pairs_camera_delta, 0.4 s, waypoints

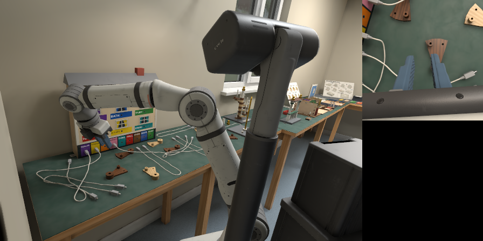R -290 88 753, 13 70 70, 89 22 -39, 24. Base. Camera 1246, 9 -94 -32

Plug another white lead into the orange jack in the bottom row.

position x=+44 y=+39 z=-41 rotation rx=-3.1 ry=+23.8 rz=+8.9 | base forward=+0 left=+0 turn_left=+0.0
